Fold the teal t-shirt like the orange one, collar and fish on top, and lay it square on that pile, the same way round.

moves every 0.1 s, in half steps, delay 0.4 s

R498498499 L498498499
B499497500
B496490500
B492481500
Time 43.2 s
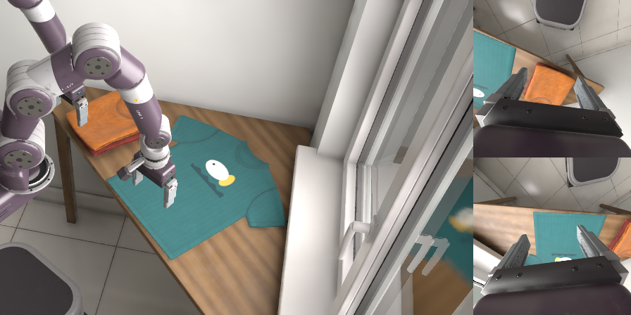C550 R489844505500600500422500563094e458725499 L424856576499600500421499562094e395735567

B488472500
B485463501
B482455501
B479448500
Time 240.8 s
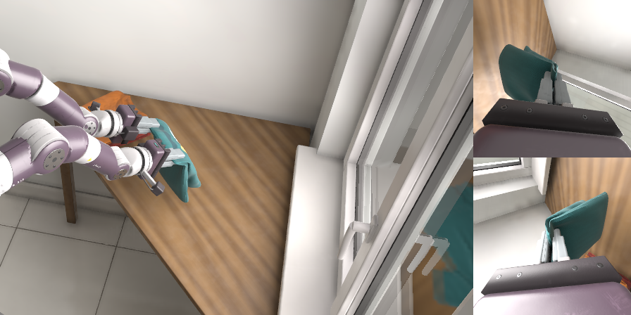C550 R503841535567549557459587473010e432762469 L484840559573549548541413527009e397760516

B512559518
B512561520
B512561520
B512557518
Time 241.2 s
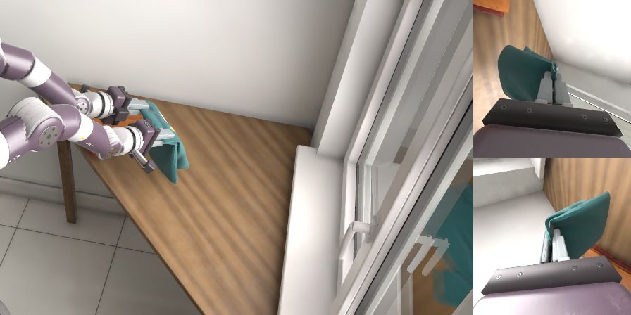C550 R492841559564549559461587471010e424762489 L472840582571549551539413529009e387761535

B511550515
B508540513
B506529509
B503516505
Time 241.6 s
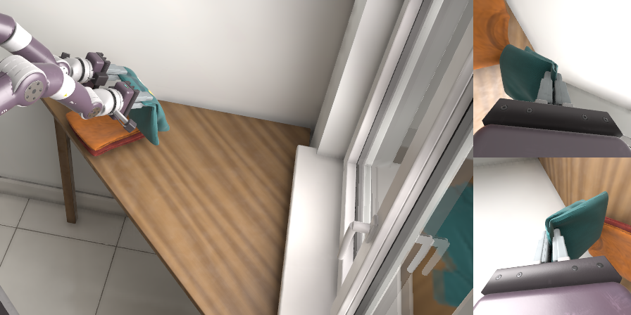C550 R475841592561549562462587469010e411761518 L454840613568549554538413531009e371760562

hold
hold
hold
hold
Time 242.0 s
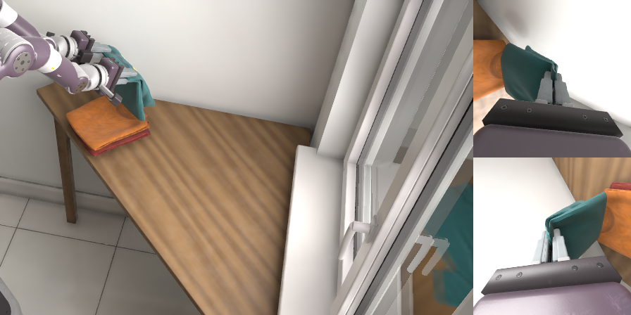C550 R465841608559549564463587468010e404761532 L444840629567549556537413532009e363760574

hold
hold
hold
hold
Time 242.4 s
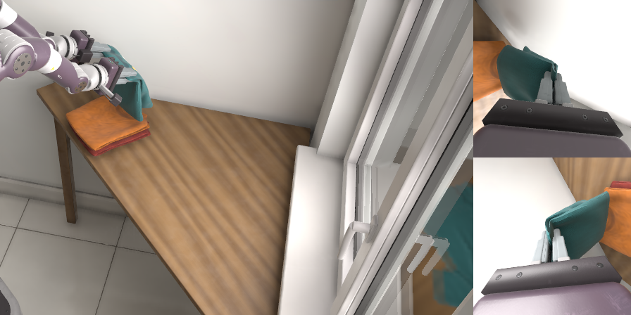C550 R466841607559549564463587468010e404762532 L444840628567549556537413532009e363760575

hold
hold
hold
hold
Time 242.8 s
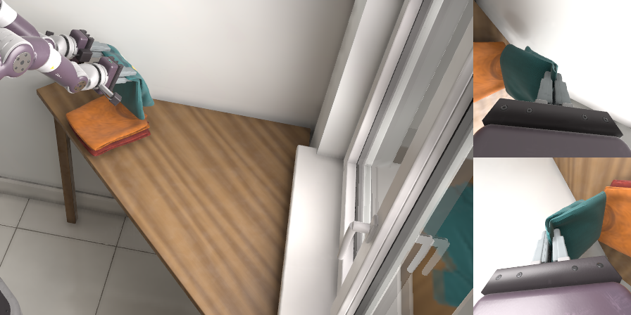C550 R466841607559549564463587468010e404761532 L444840628567549556537413532009e363760575

hold
hold
hold
hold
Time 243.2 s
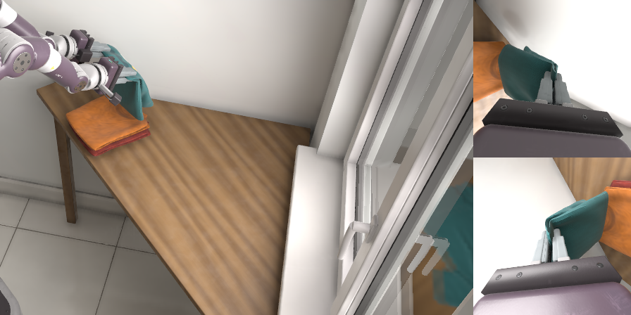C550 R466841607559549564463587468010e404761532 L444840628567549556537413532009e363760575

hold
hold
R500498500 L502498501
R503500503 L505498504500498500500
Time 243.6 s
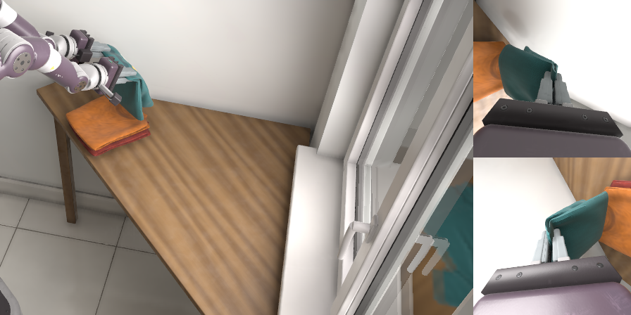C550 R466841607559549564463587468010e404761532 L444840628567549556537413532009e363760575

R507500504 L507500504
R509500505 L507500504
R510502503 L507502504
R509502505 L509502505
R509502505 L511504506
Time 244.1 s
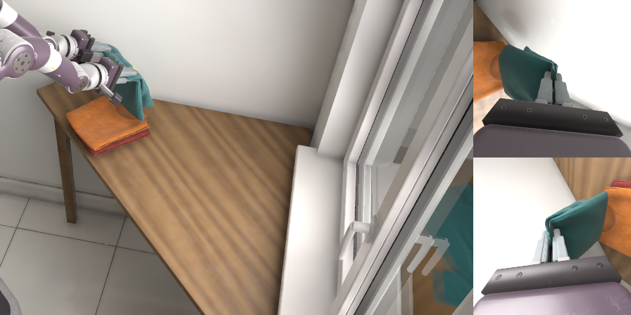C550 R466841608559549564463587468010e404763532 L445840629566549557536413532009e364761575

R509506505 L511504506
R511506506 L509506505
R511506506 L511506506
R511510506 L511510506
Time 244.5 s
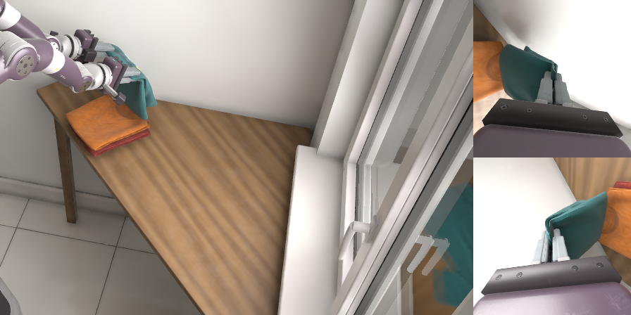C550 R469842609559549564463587468010e405765532 L447841630566549557537413532009e365764575

R509512505 L508512507
R507512504 L505514504
R504514501 L504514501
R500514500 L500514500
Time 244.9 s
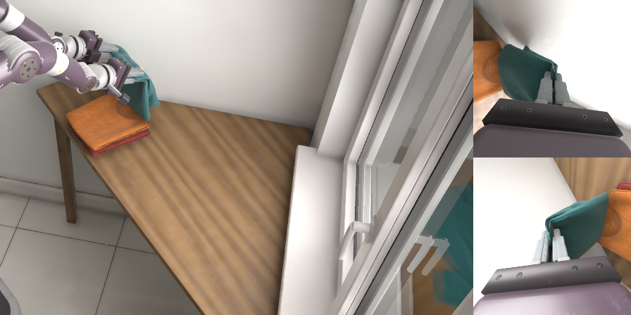C550 R472844611559549564463587468010e407769533 L450843632566549557537413532009e366768576

R497516497 L497514497
R492510493 L492510493
R487508489 L487508489
R480504483 L480504483
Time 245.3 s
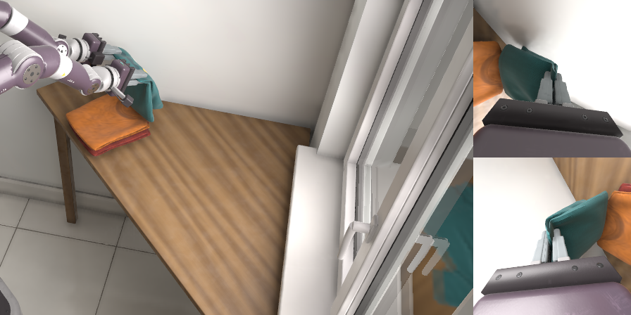C550 R473848612559549564463587468010e408772534 L452847633566549557537413532009e367771577

R474502477 L473502479
R472502476 L471504478
R475504479501500498500 L475506479
R478506482 L478508482
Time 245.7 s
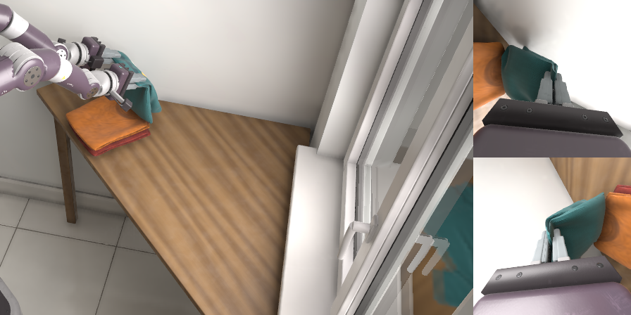C550 R472851610559549564463587468010e407772534 L450849631566549557537413532009e367771576

R480510483 L480508485501500498500
R482508486 L480508485
R482508484 L480508483
R484508484503500499500 L483506486
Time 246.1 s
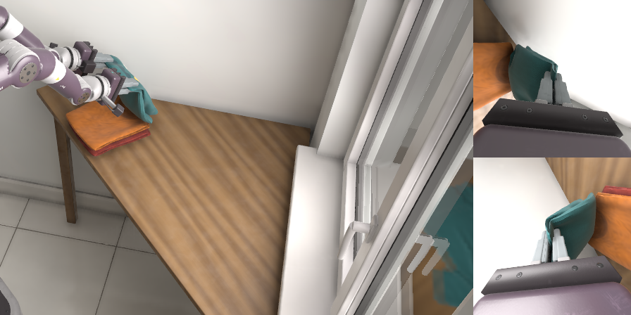C550 R466852606560548564464588468010e405770533 L445851627566549557537413532009e366769574

R485506487 L485508487502500501500
R487506489 L489508490
R490504492 L490504492501500498500
R493502496 L493500496
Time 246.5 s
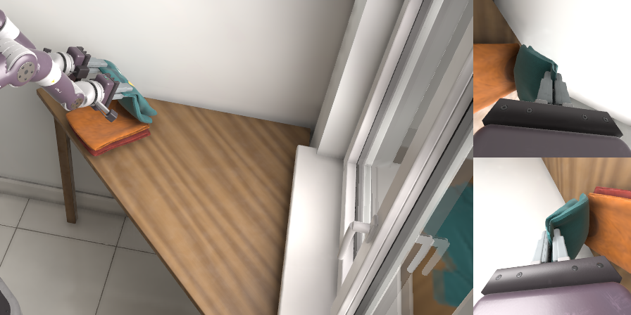C550 R463854603560548564464588468010e404769533 L441852624567548557536412532009e365769574

hold
hold
hold
hold
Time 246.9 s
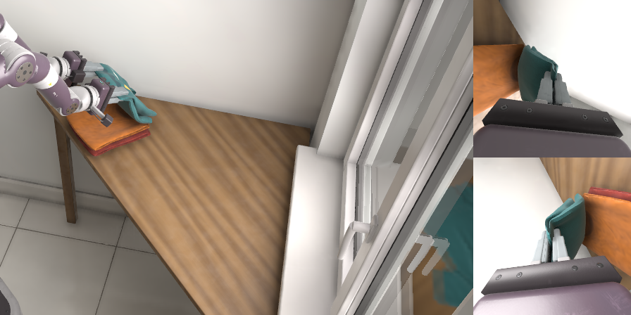C550 R460855601560547565464588469010e404770533 L439854622567547557535412531009e365769573

R496502494501500498500 L493502496
R490506491 L490506491501500498500
R487510489503500497500 L487510487503500497500
R485510489503500497500 L485512489503500497500
R482514486503500497500 L483514488503500497500
R482516484504500495500 L482518486503500497500
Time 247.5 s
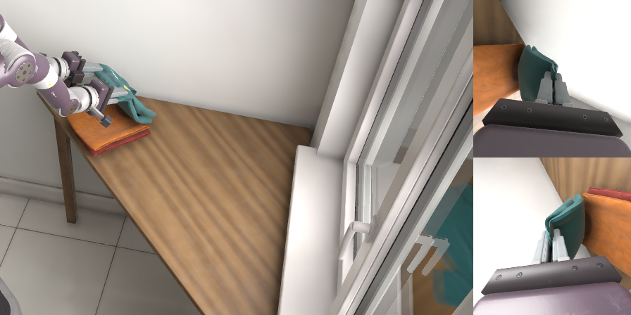C550 R460856600560546565465588469010e403770533 L438855621567547557535412531009e365769572

R482518484504500495500 L480520483504500495500
R480520483504500495500 L480522483504500495500
R478522482504500495500 L478524482504500495500
R480524483504500493500 L478524482506500494500
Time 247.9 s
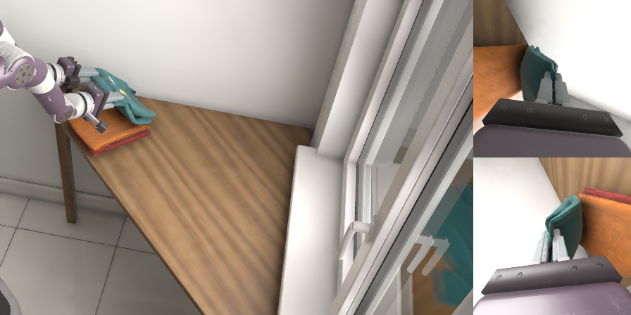C550 R457859598561544566466590471010e403772533 L436858619568544558533410529009e365771572

R480526483504500493500 L480526483506500494500
R480526483506500494500 L480528483504500493500
R480528483506500494500 L480528483504500493500
R482528486506500494500 L482530486506500494500
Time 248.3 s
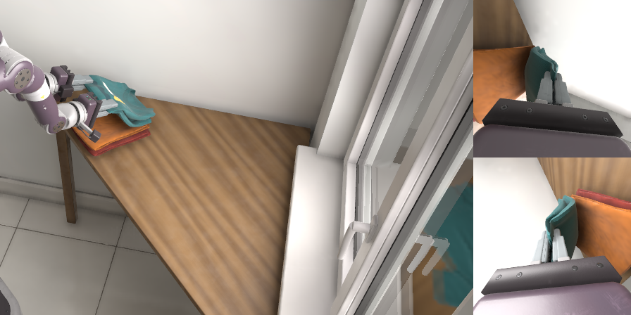C550 R453864594563539567470592474010e401778534 L431863615570540559530408526009e365777570

R482528486504500493500 L482530486506500494500
R482530484504500493500 L482530486504500495500
R483528486504500495500 L483528486504500495500
R483526486504500495500 L483528486504500495500
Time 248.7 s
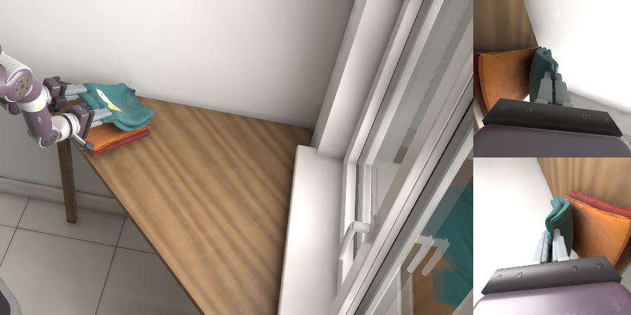C550 R449870591564534569475594478010e400786534 L427870612572534561525406523009e365785568

R487526487504500495500 L485526487504498495500
R489524490503500497500 L487526489504498495500
R490522492503500497500 L490524491503500497500
R490520492503500497500 L492520493503502497500
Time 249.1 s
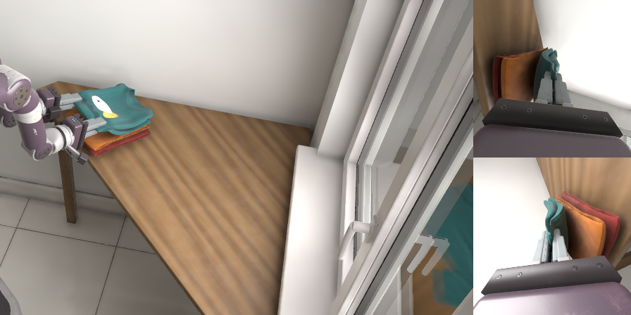C550 R445877588566529570478596480010e398794534 L424876609573529562522404519008e365794567

R494518494 L493516496
R496514494503500499500 L495512496
R497506497 L497508497501500498500
hold
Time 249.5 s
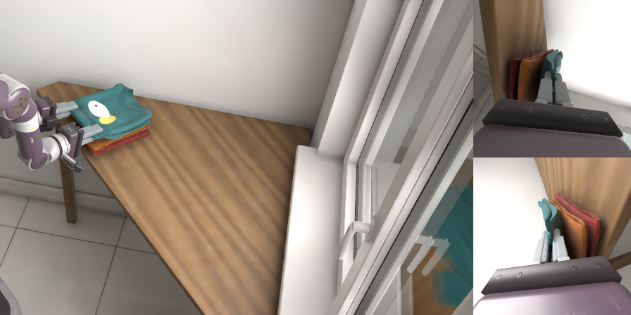C550 R443883586567526570481597483010e397801534 L422882607573526563519403517008e365801565

hold
hold
hold
R500496500501500498510 L500494500500500500508
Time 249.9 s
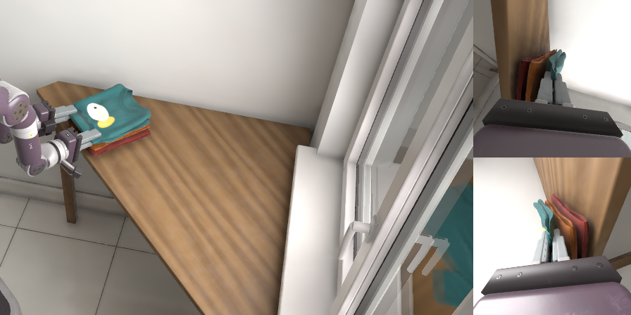C550 R443885586567524570482597484010e397804533 L421885607574524563518403516008e364803565

R500492500501500498513 L500490500500500500515
R500490500 L500490500
R500492500500500500507 L500492500500500500507
R500492500 L502492501
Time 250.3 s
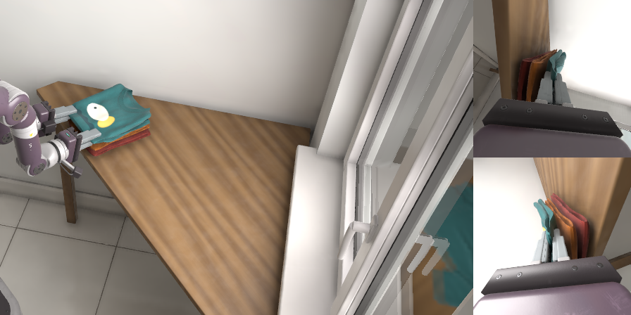C550 R443885586567524570482597484020e397804533 L421884607574524563518403516017e364803565

R500492500500500500507 L500490500500500500507
R498490499 L498490499
R499492497500500500506 L496490499500500500506
R495490496 L495490496
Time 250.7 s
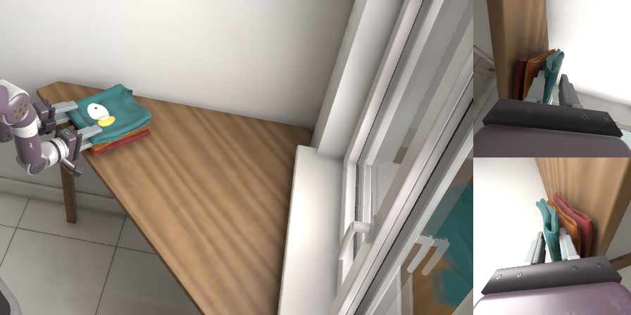C550 R443883586567524570482597484030e397802533 L421883607574524563518403517030e364802565

R492492493500500500504 L492492493500500500504
R489492490 L489494490
R487494487 L487492489
R485494487 L485494487
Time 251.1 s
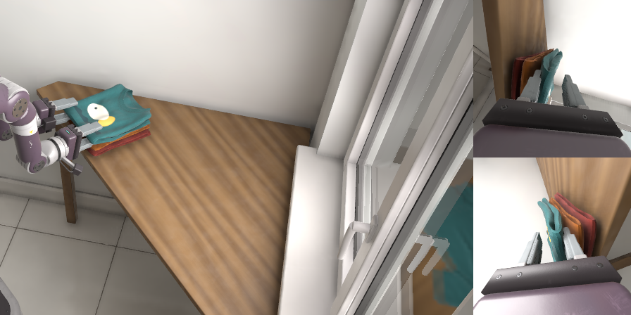C550 R443882586567524570482597484043e397800534 L421881607574525563518403517043e365799565

R484496484 L482498486
R482498484 L480498483
R480498483 L480496483
R479498481 L480498483
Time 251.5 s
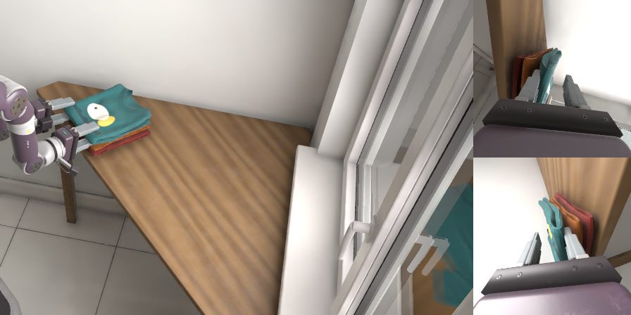C550 R440881583567524570482597484047e396799534 L418880605574525563518403517048e365798564

R481498481 L480498483
R482496484 L478498482
R481498481 L478498482
R482496484 L482496486
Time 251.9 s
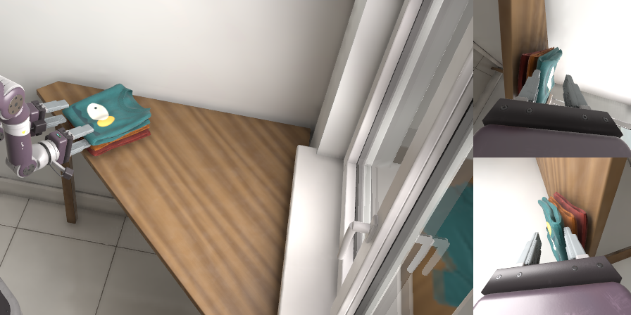C550 R437881580567524570482597484047e394798534 L415880602574525563518403517047e364797563

R485494487 L485494489
R489492490 L489494490
R492494493 L492494491
R495496496
